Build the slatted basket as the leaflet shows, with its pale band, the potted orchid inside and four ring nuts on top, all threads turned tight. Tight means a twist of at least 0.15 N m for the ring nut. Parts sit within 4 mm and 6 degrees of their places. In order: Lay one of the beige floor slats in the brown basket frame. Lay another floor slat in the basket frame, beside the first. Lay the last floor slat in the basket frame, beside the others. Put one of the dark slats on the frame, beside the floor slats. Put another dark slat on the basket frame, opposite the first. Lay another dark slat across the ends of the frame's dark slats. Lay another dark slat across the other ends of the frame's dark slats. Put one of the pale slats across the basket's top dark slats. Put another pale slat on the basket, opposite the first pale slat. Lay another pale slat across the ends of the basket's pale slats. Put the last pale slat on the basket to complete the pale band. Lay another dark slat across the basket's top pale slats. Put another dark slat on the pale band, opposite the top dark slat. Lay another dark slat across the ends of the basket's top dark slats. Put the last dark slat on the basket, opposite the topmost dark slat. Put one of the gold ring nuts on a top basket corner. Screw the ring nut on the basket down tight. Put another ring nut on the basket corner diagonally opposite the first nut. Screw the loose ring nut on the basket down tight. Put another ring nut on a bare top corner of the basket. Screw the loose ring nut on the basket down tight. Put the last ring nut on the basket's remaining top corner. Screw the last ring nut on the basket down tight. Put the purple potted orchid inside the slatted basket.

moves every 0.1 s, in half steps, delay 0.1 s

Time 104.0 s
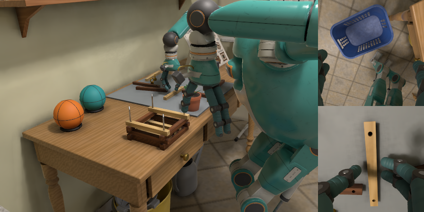C523 R509614579500600500417500556029t500476646i512523647m488523647e554529633 L520573401500600500450500587126t500575645i512426647m488426647e586520366

R500526500t500505500i500495500m500494500
R500516500t500506500i500494500
R500508500t500506500i500494500m500493500
Rt500506499i500494499m500493499
Rt500506499i500494499m500493499
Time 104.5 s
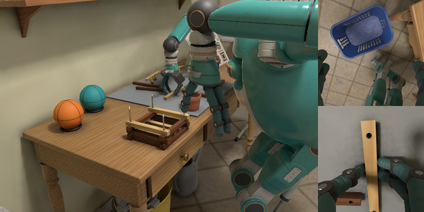C523 R509619579500600500417500556017t500482646i512517647m488517647e552531632 L520573401500600500450500587126t500575645i512426647m488426647e586520366

Rt500501500i500494500m500499500
Rt500505498i500496499m500495498
R500498500t500514494i500490496m500489495
R500492500t500523489i500484492m500483492
R498480500t500524488i500483492m500482492
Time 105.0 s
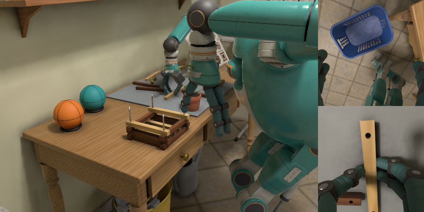C523 R509619579500600500417500556013t500484645i512514647m488514647e552531632 L520573401500600500450500587126t500575645i512426647m488426647e586520366

R496462496
R491448487
R481444460
R468448430
R456454408e422490447
